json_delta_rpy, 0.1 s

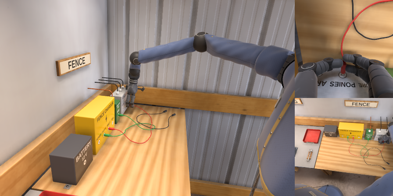R 955 -440 43, 6 5 -100, -31 95 3, 1, tips 0 -14 157, 15 6 159, -15 14 159. Base. Camera 307 709 595, 39 -86 -34, -90 -43 5

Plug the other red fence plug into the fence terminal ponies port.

{"arm": {"position": {"x": 2.9, "y": 0.6, "z": -0.2}, "grip": 0.00}}
